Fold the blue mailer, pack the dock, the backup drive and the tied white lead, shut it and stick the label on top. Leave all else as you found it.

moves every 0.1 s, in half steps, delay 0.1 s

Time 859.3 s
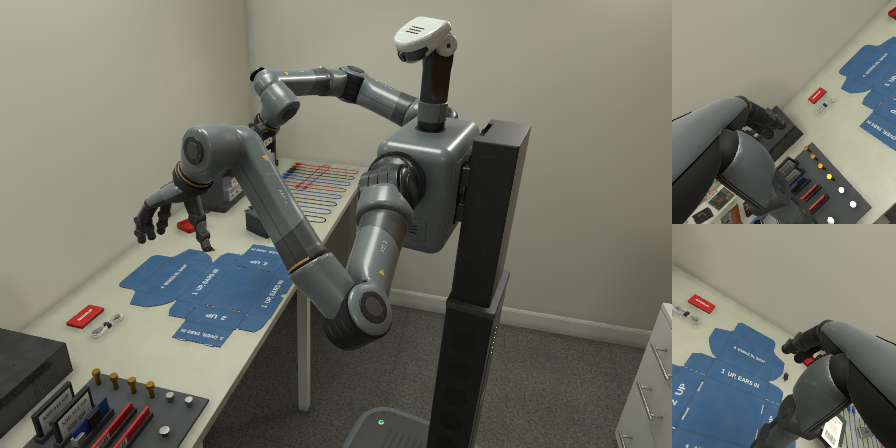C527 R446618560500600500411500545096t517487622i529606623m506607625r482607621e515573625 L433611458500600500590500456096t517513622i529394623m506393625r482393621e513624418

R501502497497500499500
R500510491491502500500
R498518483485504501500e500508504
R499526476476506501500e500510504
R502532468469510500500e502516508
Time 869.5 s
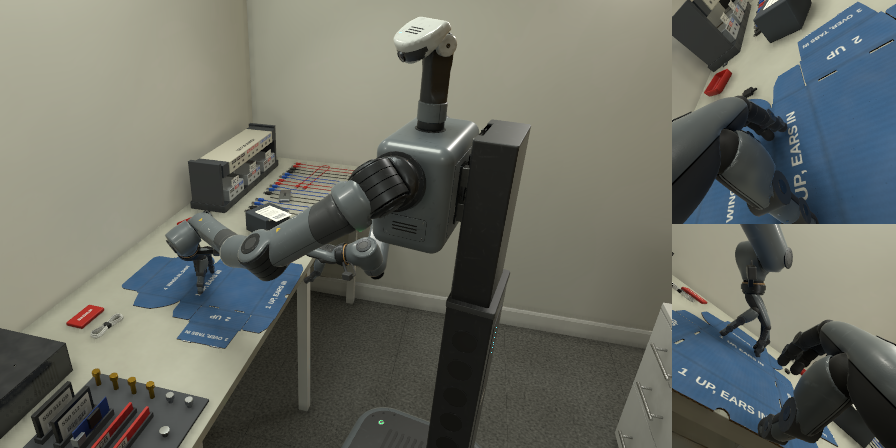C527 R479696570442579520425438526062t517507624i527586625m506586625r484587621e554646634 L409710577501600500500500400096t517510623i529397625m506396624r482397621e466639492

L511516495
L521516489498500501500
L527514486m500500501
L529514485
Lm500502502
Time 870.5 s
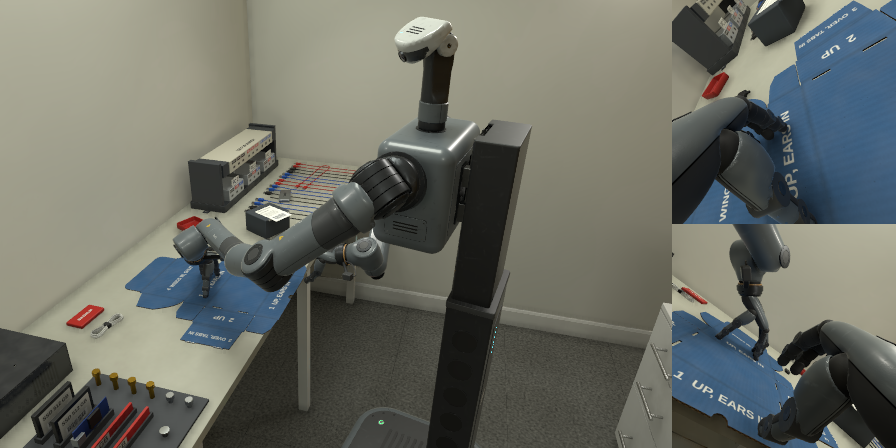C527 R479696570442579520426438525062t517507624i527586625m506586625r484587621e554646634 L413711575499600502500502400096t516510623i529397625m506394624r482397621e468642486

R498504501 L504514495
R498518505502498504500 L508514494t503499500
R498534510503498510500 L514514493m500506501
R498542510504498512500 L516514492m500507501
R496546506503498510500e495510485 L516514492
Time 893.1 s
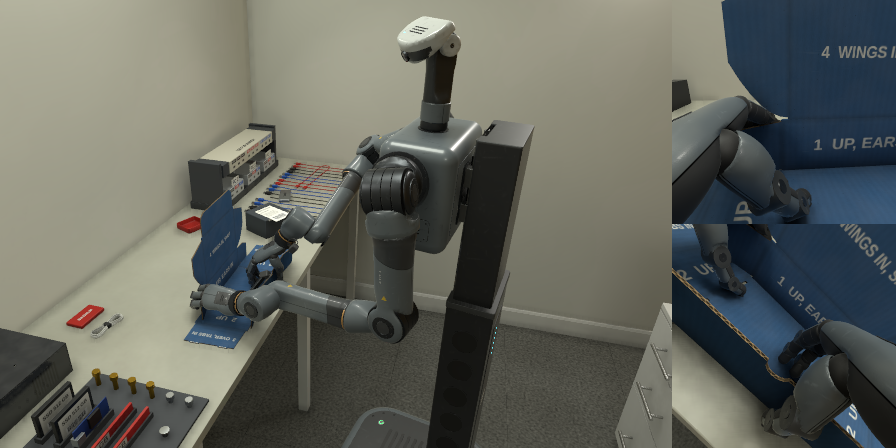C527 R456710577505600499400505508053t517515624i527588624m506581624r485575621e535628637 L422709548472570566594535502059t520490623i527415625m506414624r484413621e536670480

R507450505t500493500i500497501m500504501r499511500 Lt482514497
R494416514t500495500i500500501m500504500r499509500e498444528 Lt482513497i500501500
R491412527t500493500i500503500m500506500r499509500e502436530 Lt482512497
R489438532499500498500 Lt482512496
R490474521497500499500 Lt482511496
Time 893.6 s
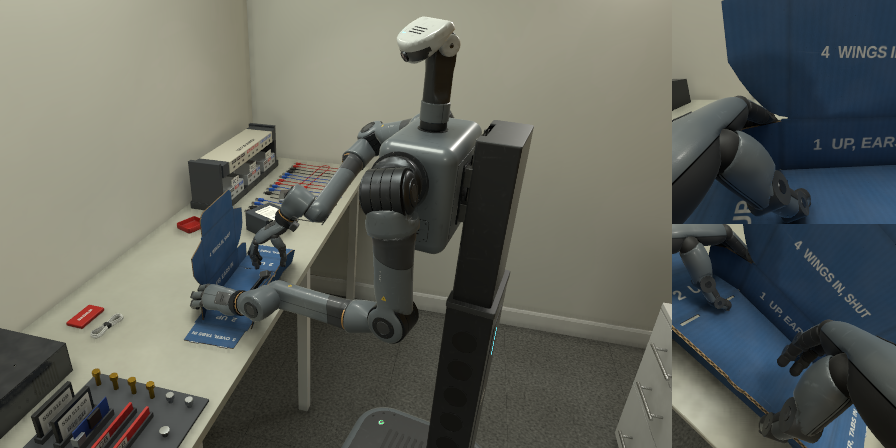C527 R457694580509600499401509508059t517509624i527585625m506585625r484585621e535619643 L422709548472570566594535502059t519490623i527414625m506414624r484414621e536670480

hold
R494504501 Lt482509497
R494504501
R493500508
R492486524497500499500 L498544501492500502500
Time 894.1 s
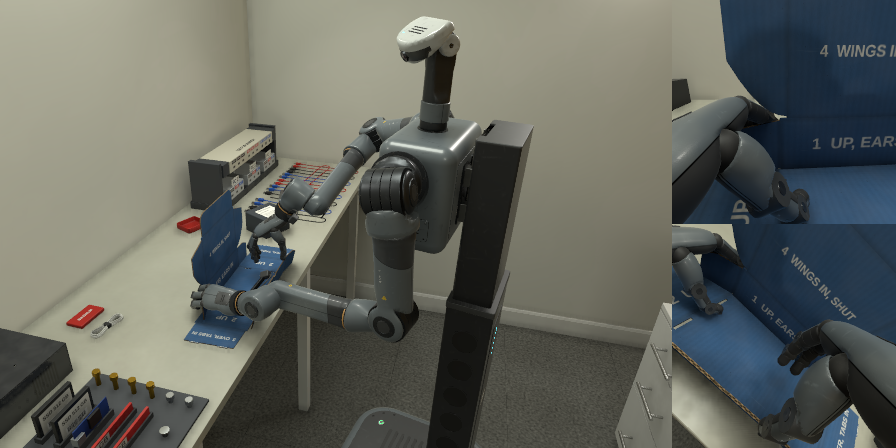C527 R457692582509600498401510508062t517507624i527586625m506586625r484586621e537616644 L422709549472570566594535503060t519491620i527414625m506414624r484414621e537670481

R487478545492502502500 Lt483509498
R482490574486504507500
R481506595480506510500 Lt483510498
R478510603479508511500 Li500503500
R476512602478508509500e546488519
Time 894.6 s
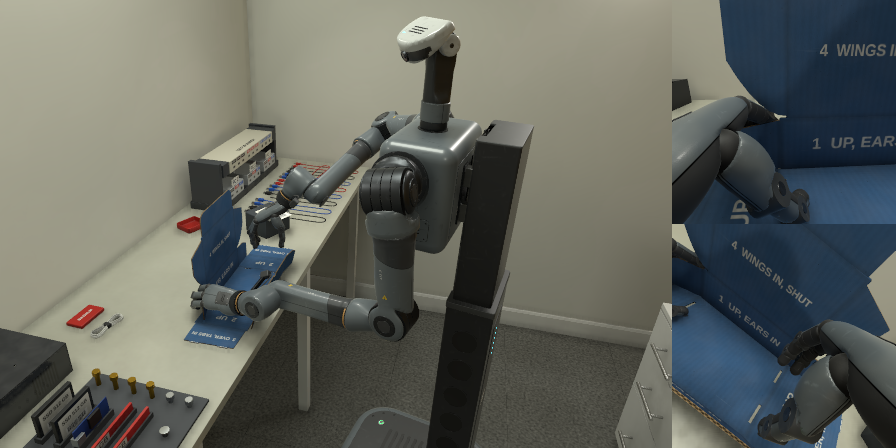C527 R455688599503599486401505510062t517507624i527586625m506586625r484586621e547612650 L422709549471570566594535503060t519491620i527414625m506414624r484414621e537670481

R467516598475510508500e526488511
R457520592475510508500e505488504 Lr500500499
R447526585471510506500e480488497
R438530572473510505500e452488486
R428546543484508504500
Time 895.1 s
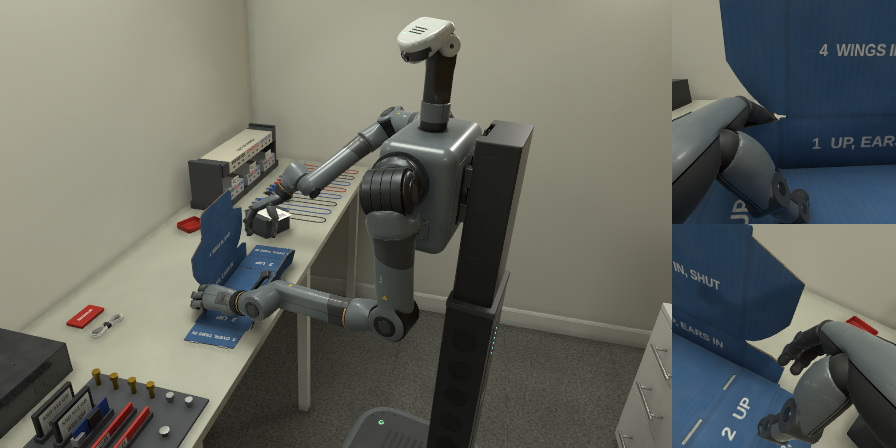C527 R445692623494593463402501518062t517507624i527586625m506586625r484586621e551609653 L422709549471570566594535503060t519491620i527414624m506414624r484414620e537670481

R430552517494504501500
R457538504 Lr500500501
hold
hold
hold
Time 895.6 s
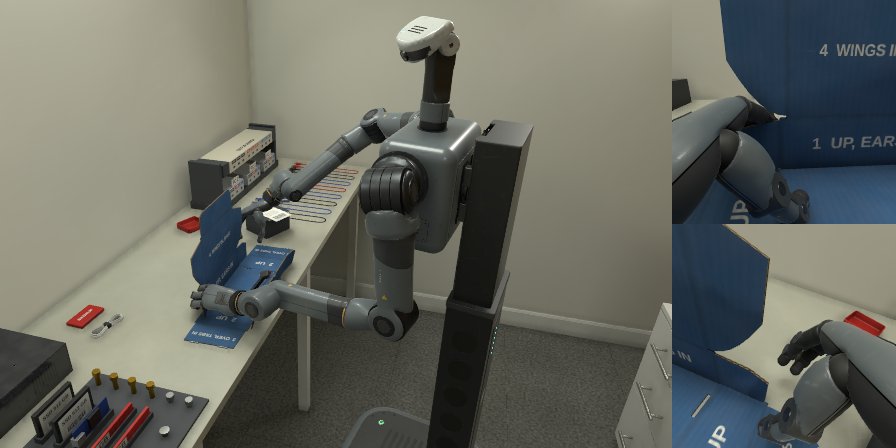C527 R435699626491591459402500521062t517507624i527586625m506586625r484586621e537609647 L422709549472570566594535503060t519491620i527414624m506414624r484413621e537670481

Lr500501500
hold
R495506498 Lt482510498
R494508496 Li500502501
hold
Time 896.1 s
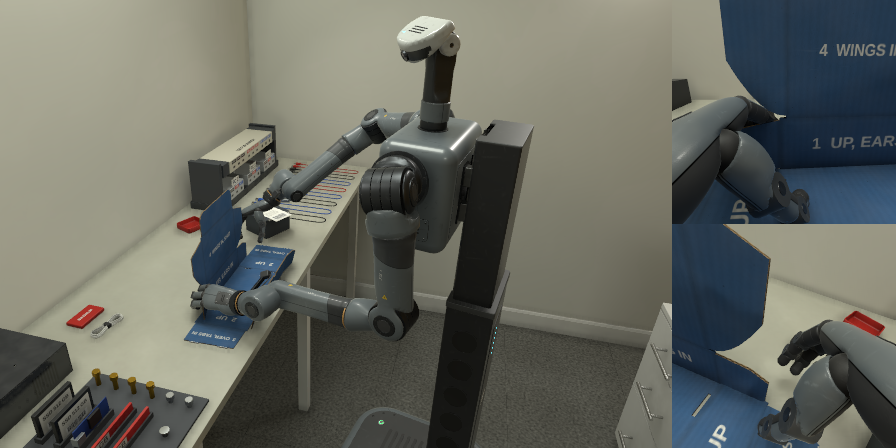C527 R435699626491591459402500521062t517507624i527586625m506586625r484586621e538610647 L422709549472570566594535503060t519491620i527414624m506414624r484414621e537670481

hold
hold
R503528474499502498500e520544499
R515548450499506498500e543584496 Li500504500
R544538453
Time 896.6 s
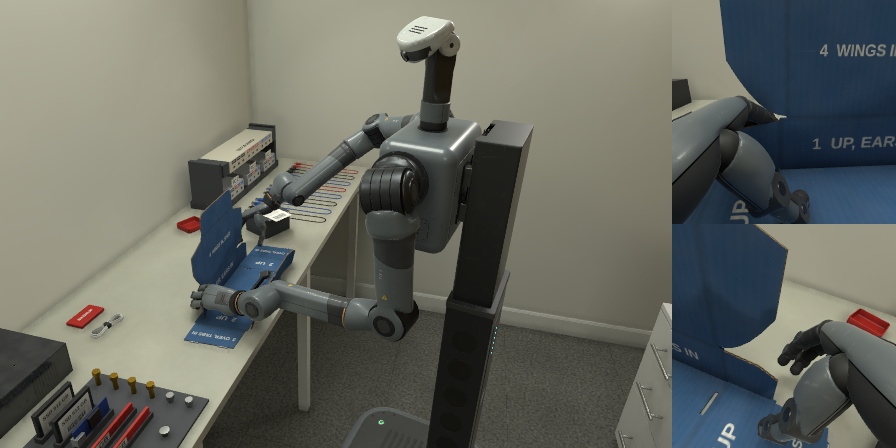C527 R436703621492591459402501521062t517507624i527586625m506586625r484586621e539613647 L422709549472570566594535503061t519491620i527413625m506414624r484414621e537670481

R567512468
R565504456
R546504432500500500500
R515502414504500500500i500497500
R483502410510500497500
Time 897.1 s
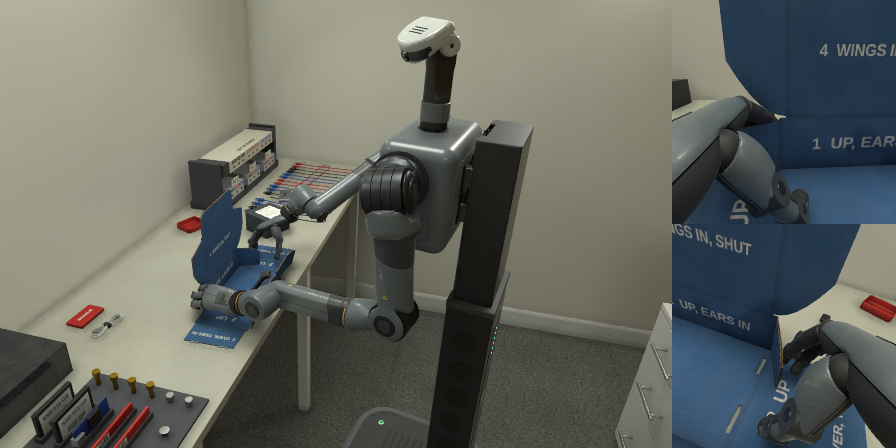C527 R451705607490591460403500524063t517507624i527588624m506586625r484586621e557628648 L422709549471570566594535503060t519491620i527414625m506414624r484414621e537670481

R448502423512498496500
R434502446507498496500e431512466
R478504489499500498500e481498494
R531506527494500501500e540490522
R549508560490498503500i500501500e558478535
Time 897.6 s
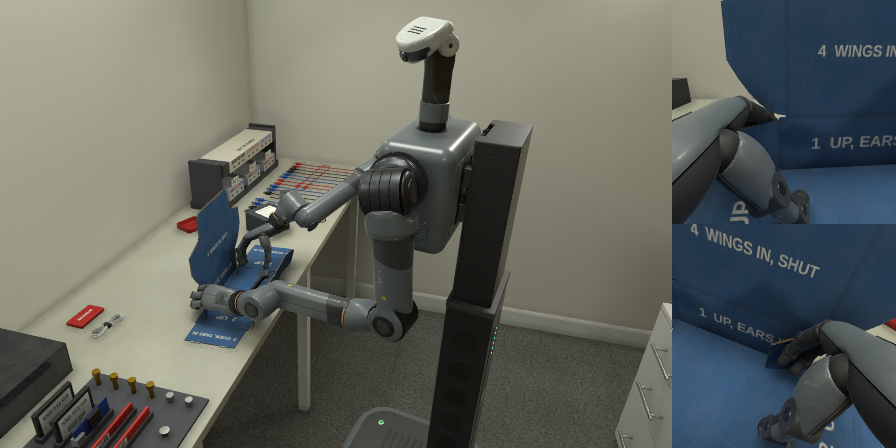C527 R445705594492593464403500524062t517507624i527585624m506586625r484586621e549635641 L422709549472570566594535503061t519492620i527414625m506414624r484414621e537670481

R539502577487498502500
R524498582
R515494582497500499500 Li500504500
R514496585
R518502580
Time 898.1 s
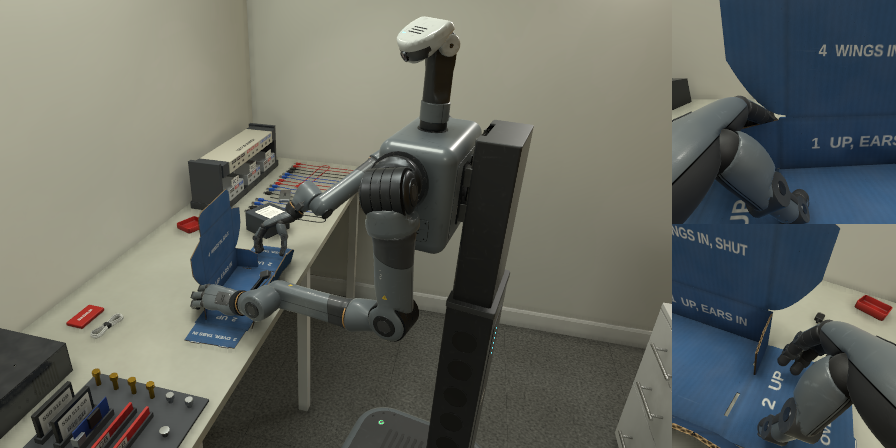C527 R455703614490591459403500523062t517507624i527585624m506586625r484586621e561626650 L422709549472570566594535503060t519491620i527414625m506414624r484414621e537670481

R532506545
R547508503
R554508484
R550508479
R518510457
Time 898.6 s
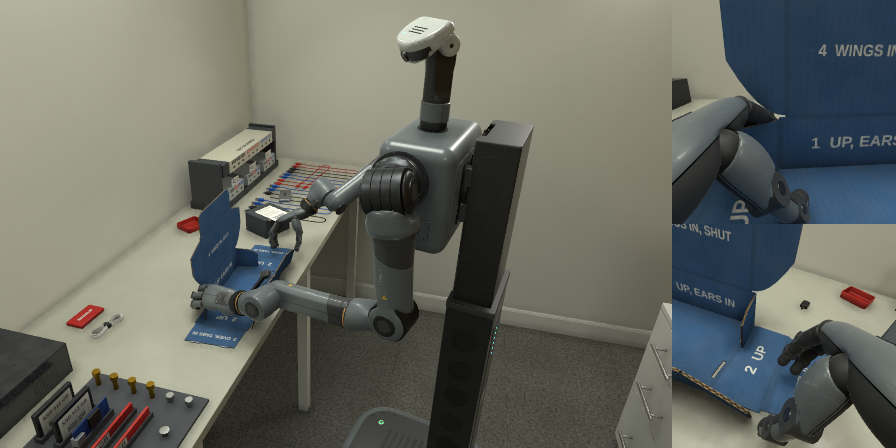C527 R467704620490591459403500523062t517507624i527586624m506586625r484586621e571621653 L422709549472570566594535503060t519491620i527415624m506414624r484414621e537670481

R479512437e490538485
R438506457e448526486
R410498490e423506490 L499544498i500502501
R402492487e417504486
R414492463t500501500e426516477
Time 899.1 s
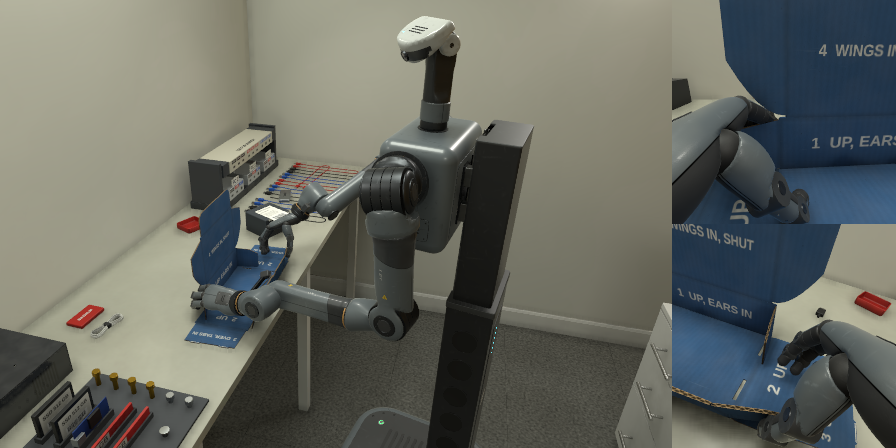C527 R456704611490591459403500523063t516506624i527586624m506586625r484586621e565627650 L422709549471570566594535503060t519491620i527414625m506414624r484414621e537670481

R445492432506500499500t501502500e452528473
R480494412513500498500
R519506410512502496500t502502500 Li500504500
R539510422510502497500
R519482461508500498500 Li500504500
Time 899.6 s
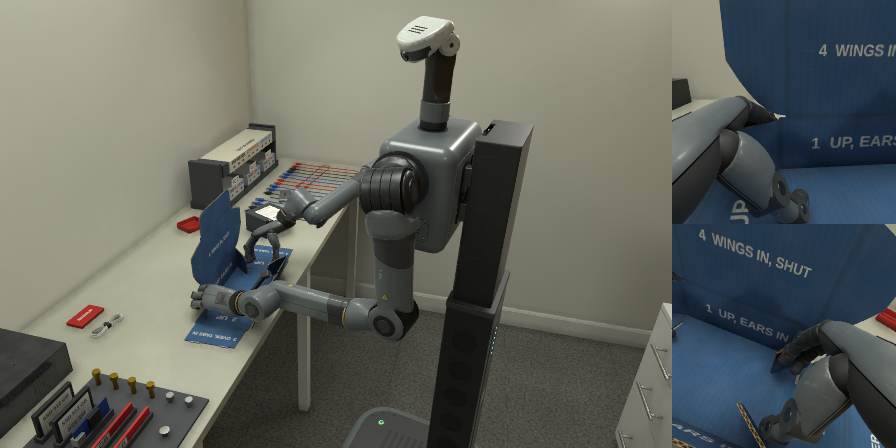C527 R451703592492594466403500524061t516509623i527586624m506586625r484586621e555634644 L422709549472570566594535503060t519491620i527414625m506414624r484414621e537670481

R487448502505500497500
R480458513504500498500 Li500504500
R488486506
Rt500499500
hold
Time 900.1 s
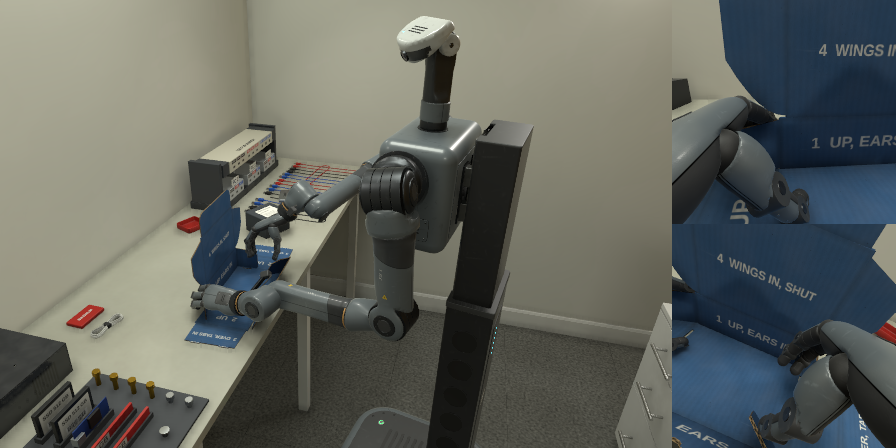C527 R451694590492595469403500524060t517509623i527586624m506586625r484586621e554632645 L422709549472570566594535503059t519491620i527415625m506414624r484414621e537670481

Rt500498500
Li500502500
R495506503 Li500502501
hold
Rt499498500
R495504503
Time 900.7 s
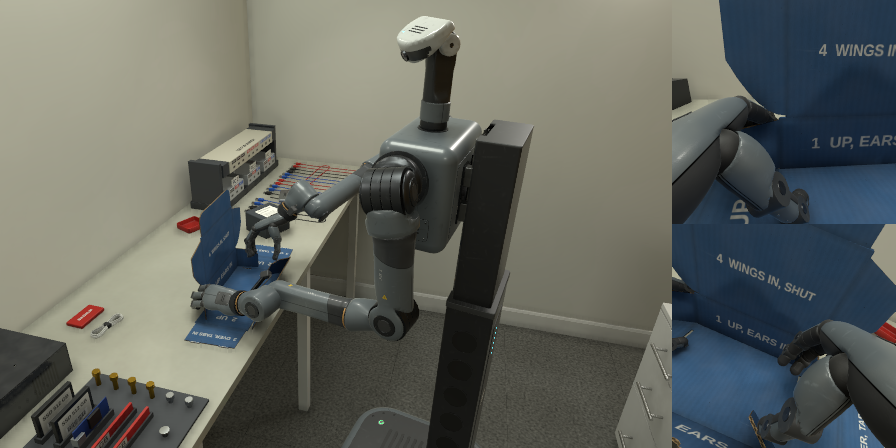C527 R451695590492595469403500524061t518508623i527586624m506586625r484586621e554632645 L422709549472570566594535503060t519491620i527414625m506414624r484414621e537670481

hold
hold
R489478501515500495500e476476506
R491456500529500494500 Li500504500
R507470492531502504500t499500500
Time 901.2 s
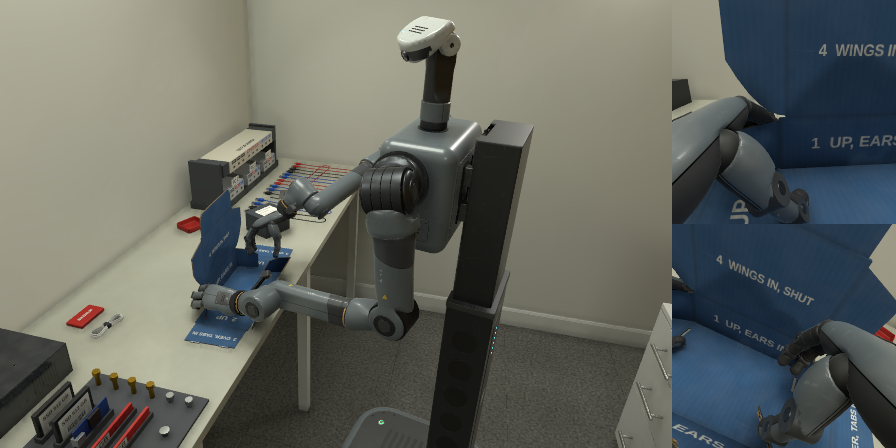C527 R451691591494597476403499524063t517507623i527586624m506586625r484586621e553630645 L422709549471570566593535503060t519491620i527413625m506414624r484414621e537670481

R528500484525502519500t500501500
R540516477523502527500
R544520476521502528500
R543520474522504529500e541542484
R538524474519504528500e536540482
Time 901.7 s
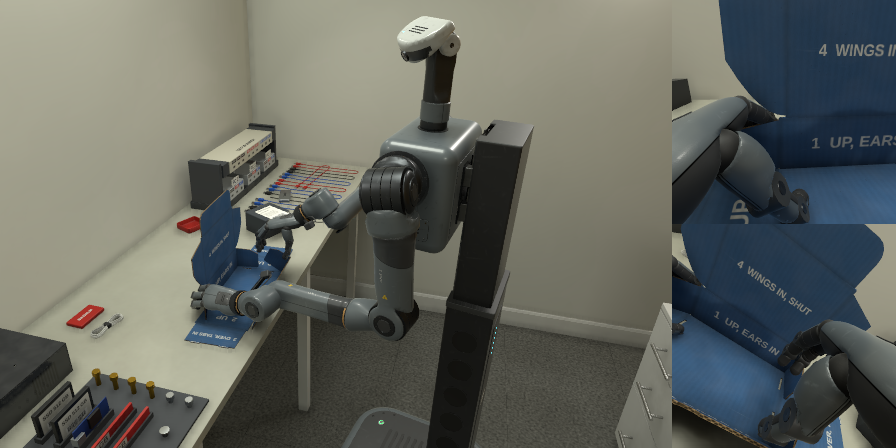C527 R460690586474597499406475523062t517507623i527586624m506586625r484586621e558636644 L422709549471570566594535503060t519491620i527414625m506414624r484414621e537670481

R516542478514502522500e520538477
R491554487509500513500
R470532499
R460502509
R454486515
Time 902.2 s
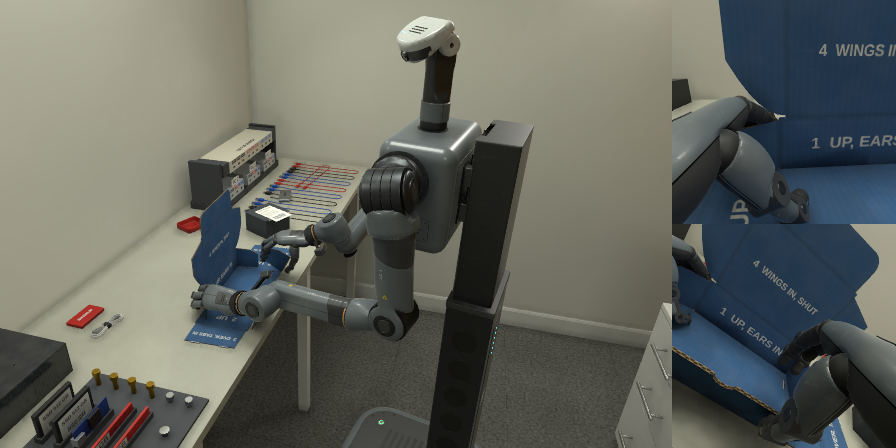C527 R461697584460591509411459522062t517507623i527586624m506586625r484586621e561644638 L422709549471570566594535503060t519490620i527414625m506414624r484414621e537670481

R461486520500498500500
R498484537500486500500 Li500503500
R536482553500474500500t500502500e558436560
R538490561499466498500t500501500
R521498563499462498500
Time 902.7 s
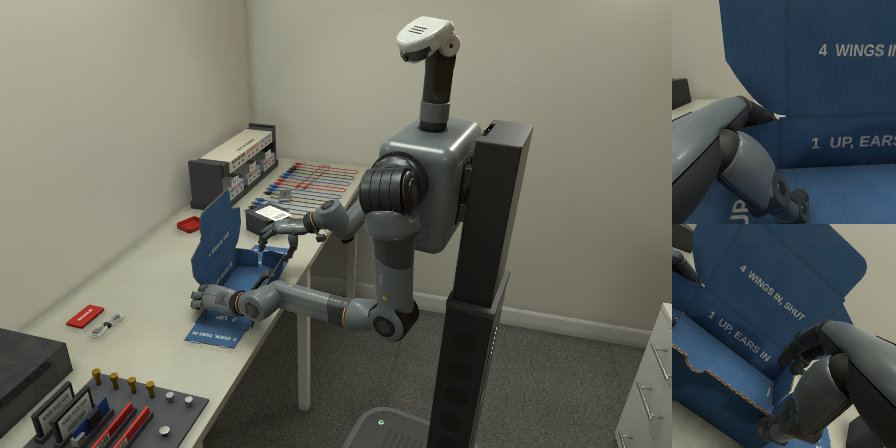C527 R462692592459591505409459510062t517507623i527586624m506586625r484586621e565637645 L422709549472570566594535503060t519490620i527415625m506414624r484414621e537670481

R509502563500462500500
R507504562500462500500
R500506561499460498500
R490510559499460498500 Li500502500
R483514558499460498500
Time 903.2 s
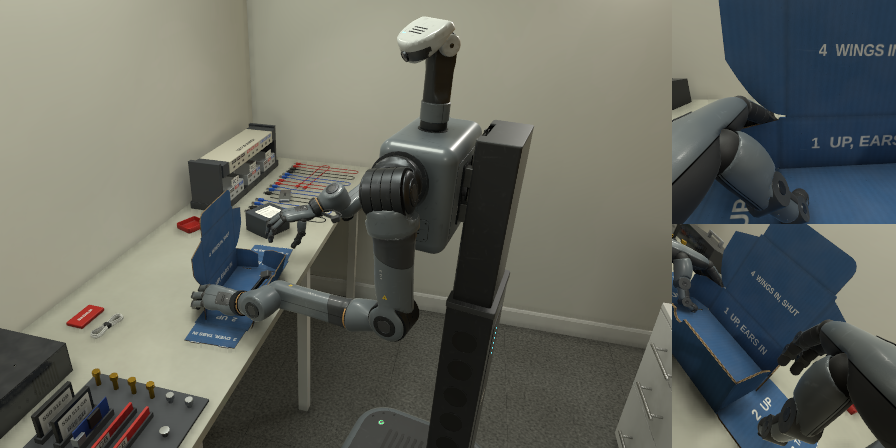C527 R465692608460591490412459476062t517507623i527586624m506586625r484586621e578625652 L422709549472570566594535503059t519490620i527415625m506414624r484414621e537670481

R483514558498462496500
R482512556499462498500
R478512554497462499500
R473516552497460499500
R466518553500460500500 Li500502501
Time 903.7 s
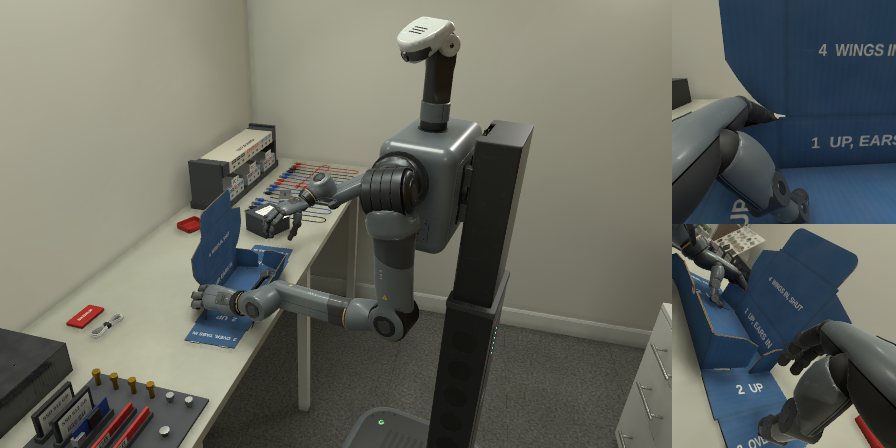C527 R462694623467591476426459447062t517507623i527586624m506586625r484586621e576634648 L422709549472570566594535503059t519490620i527414624m506414624r484414621e537670481

R462524553500462500500
R458528550497464499500
R466538540497472499500
R475546531499480498500
R485548523501486497500 Li500504500
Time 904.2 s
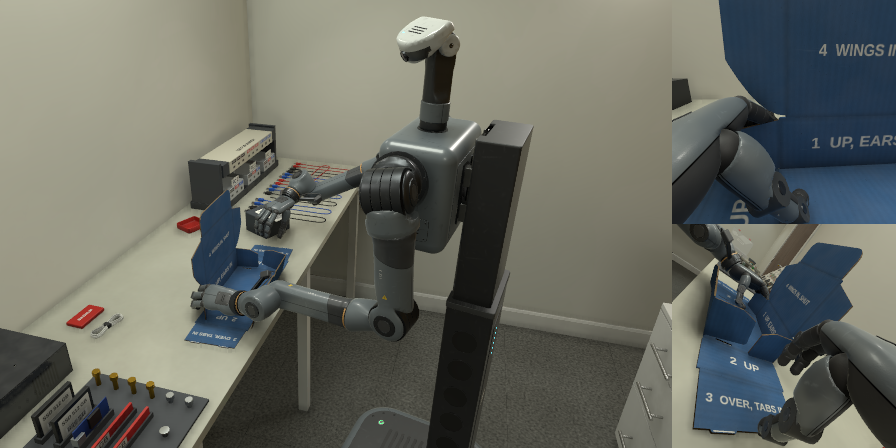C527 R454701634475590465447457427062t517507623i527586624m506586625r484586621e551636641 L422709549472570566594535503060t519491620i527413625m506414624r484414621e537670481

R488538513502494499500
R492530506
R496520505
hold
hold
